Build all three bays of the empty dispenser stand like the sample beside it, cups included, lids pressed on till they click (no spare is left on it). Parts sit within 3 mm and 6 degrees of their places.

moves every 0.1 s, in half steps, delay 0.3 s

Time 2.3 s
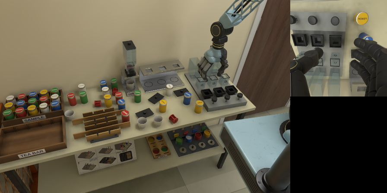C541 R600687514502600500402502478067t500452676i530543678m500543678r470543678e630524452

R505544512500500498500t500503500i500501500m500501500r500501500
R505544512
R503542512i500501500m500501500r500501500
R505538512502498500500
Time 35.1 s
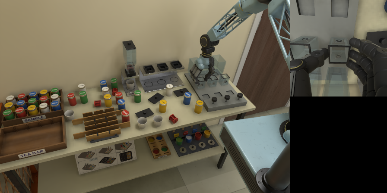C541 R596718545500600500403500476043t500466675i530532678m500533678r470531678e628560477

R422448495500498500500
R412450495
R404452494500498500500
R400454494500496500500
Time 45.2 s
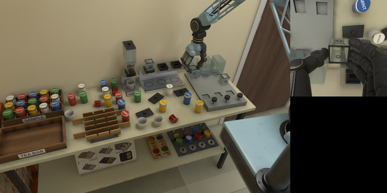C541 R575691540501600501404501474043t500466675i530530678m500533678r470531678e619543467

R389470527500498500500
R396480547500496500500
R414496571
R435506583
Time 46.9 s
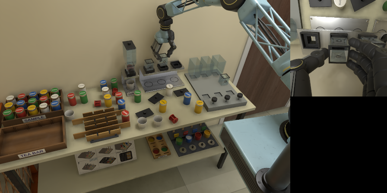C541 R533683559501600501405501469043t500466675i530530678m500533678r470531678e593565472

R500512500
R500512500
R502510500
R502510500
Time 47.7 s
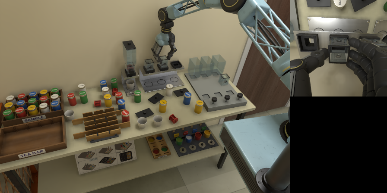C541 R533687559498600500405498469043t500466675i530530678m500533678r470531678e594568474

hold
Rt500506499i500497500m500495499r500497500
Rt500502500i500499500m500498500r500499500
Rt500499500i500501500m500501500r500501500
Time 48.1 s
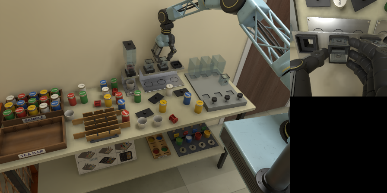C541 R533689559498600500405498469043t500466675i530530678m500533678r470531678e594568474

hold
Rt500499500i500501500m500501500r500501500
Rt500499500i500501500m500501500r500501500
Rt500497500i500504500m500504500r500504500
Rt500494500i500507500m500505500r500507500
Rm500504500r500506500
Rt500497500m500501500r500503500
R502494500
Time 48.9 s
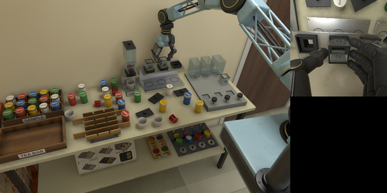C541 R533689559499600500405498469049t500463676i530534678m500536678r470534678e594568474

R502476500
R506456499
R526450498
R552458496
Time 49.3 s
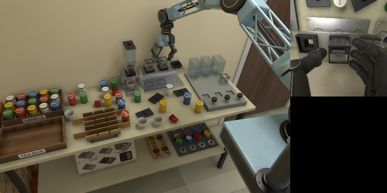C541 R534688559499600500405499469055t500460676i530539678m500539678r470538678e594568474

R580478499500502500500i500499500m500499500r500499500
R599496496
R611510495498502500500
R617514496498502500500
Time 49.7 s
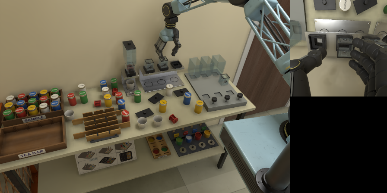C541 R541679559498600500405499470055t500460676i530539678m500539678r470538678e599560472

R621518496500502498500
R623520494500502498500
R623522494
R623522496498504500500
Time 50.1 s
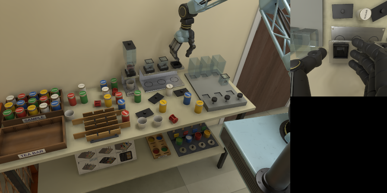C541 R564681558498600500404499471055t500460676i530538678m500538678r470538678e612552471

R623522494
R621520494
R621522496500502498500
R621526496
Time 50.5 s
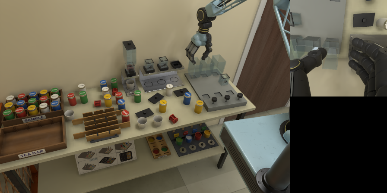C541 R591686557499600500404499473055t500460676i530538678m500538678r470538678e626548471

R619532496500502500500
R617538494500504500500
R607550497
R585560497500502498500
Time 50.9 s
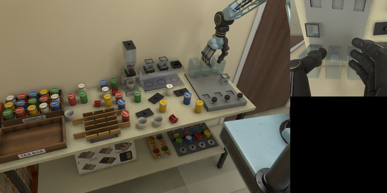C541 R616691556500600500403500474055t500460676i530538678m500538678r470538678e640547470

R552558498
R522544498
R504524498
R500506500
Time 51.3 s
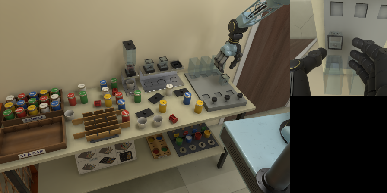C541 R637702555500600500403500476055t500460676i530538678m500538678r470538678e652552472

hold
hold
R500518500
R500534500
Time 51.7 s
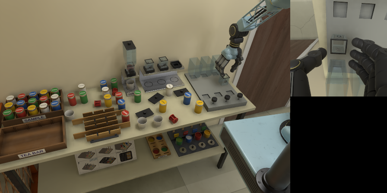C541 R638707555500600500403500476055t500460676i530538678m500538678r470538678e654556474

R500542500
R500536502
R500532500
R500528500t500501500i500498500m500498500r500499500
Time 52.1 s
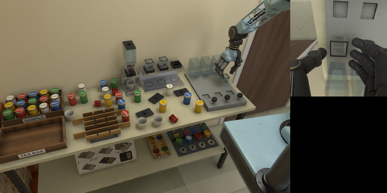C541 R638711555500600500403500476055t500460676i530538678m500538678r470538678e653558475

R500516500t500505500i500495500m500494500r500495500
R500506498t500508500i500491500m500491500r500492500
Rt500511500i500489500m500489500r500489500
Rt500508500i500490500m500499500r500490500
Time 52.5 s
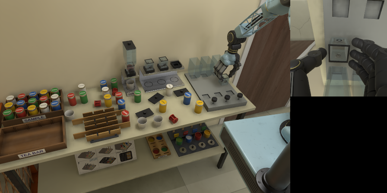C541 R638718555500600500403500476053t500460676i530537678m500537678r470537678e653563477

Rt500502499i500501500m500498499r500501500
Rt500506498i500500499m500496498r500502499
Rt500509497i500499498m500494498r500500499
R500498500r500498499
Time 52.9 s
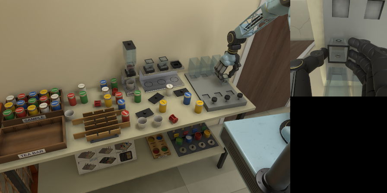C541 R638718555500600500403500476044t500465677i530529679m500532679r470529679e653564477

R496482500t500510498i500495499m500492498r500495499
R488464497m500491498
R466448493
R443444489
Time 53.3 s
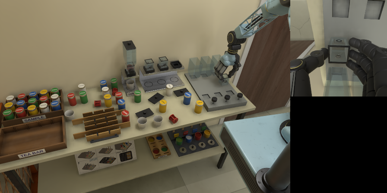C541 R638718555500600500403500476043t500466675i530531678m500533678r470531678e653564477

R421444485
R411446480500498500500
R403448480
R397450479500498500500
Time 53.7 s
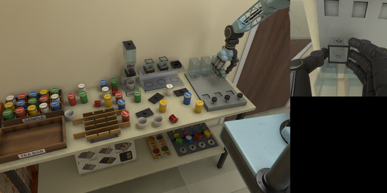C541 R629707553500600500403500476043t500466676i530530678m500532678r470530678e649556474

R393450481
R391450479498496500500
R391450479
R389452483500498500500
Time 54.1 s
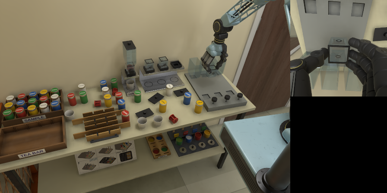C541 R608696549500600501403500475043t500466676i530530678m500532678r470530678e638547470

R388456492500498500500
R389460507500496500500
R393468531500496500500
R399480552
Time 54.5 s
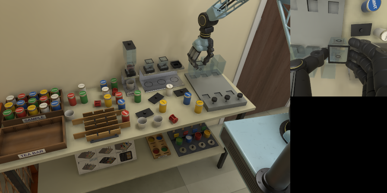C541 R585686545500600501404501473043t500466676i530530678m500532678r470530678e626541466

R417496573500498502500
R439506583502496502500
R462512571
R480510548
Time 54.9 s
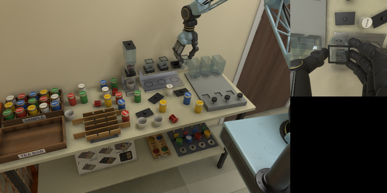C541 R563680553501600500404501471043t500466676i530530678m500532678r470530678e614546468

R492506525
R499502510502500500500
hold
hold
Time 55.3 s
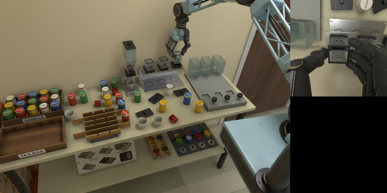C541 R556682566500600501405500469043t500466676i530530678m500532678r470530678e607561474

hold
R502504500
R502508500
R502510500
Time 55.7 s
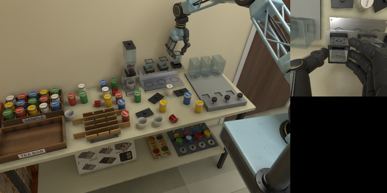C541 R555682567500600501405500469043t500466676i530530678m500532678r470530678e606562475

R502510500
R500512500
R500512500
R500512500
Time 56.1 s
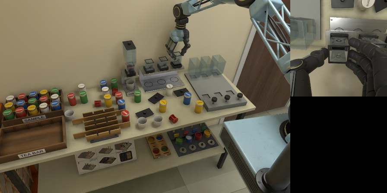C541 R556684567500600501405500469043t500466676i530530678m500532678r470530678e606563475

R500510500
R500510500
R500510498
R500510498
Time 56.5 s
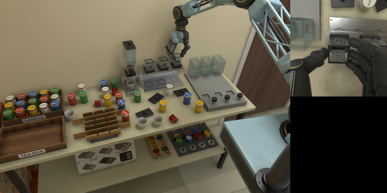C541 R556687567500600501405500469043t500466676i530530678m500532678r470530678e606564476

R500506498
hold
R500502500498500500500
hold
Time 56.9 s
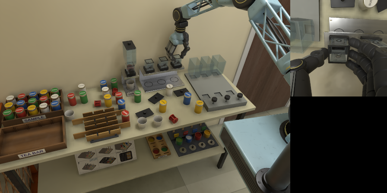C541 R556689567500600501405500469043t500466676i530530678m500532678r470530678e606565476

hold
Rt500508498i500497499m500493499r500498500
Rt500503500i500499500m500498500r500499500
Rt500499500i500501500m500501500r500501500
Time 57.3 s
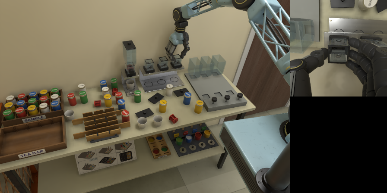C541 R556689567500600500405500469043t500466676i530530678m500532678r470530678e606566476

hold
Rt500499500i500501500m500501500r500501500
Rt500499500i500501500m500501500r500501500
Rt500497500i500503500m500503500r500503500
Rt500494500i500507500m500505500r500508500
Rr500507500
Rt500497500
R500496498
R500480498
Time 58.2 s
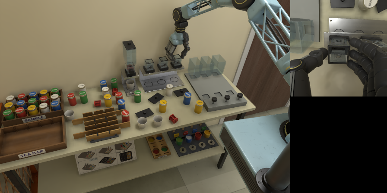C541 R556689566500600500405500469051t500462676i530534678m500536678r470534678e606566476

R502460498t500502500i500499500m500498500r500499500
R505442492t500505500i500495500m500495500r500495500
R506440480t500508500i500491500m500491500r500492500
R510460453500498502500t500510500i500490500m500494500r500489500
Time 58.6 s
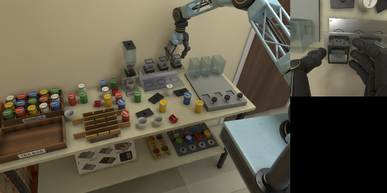C541 R556688566500600500405500469056t500459676i530538678m500539678r470539678e606565476

R514488425498494502500t500505500i500495500m500494500r500495500
R508512402498492502500t500505500i500496500m500495500r500495500
R497528391498492502500t500503500i500499500m500497500r500499500
R490540387498492502500t500501500
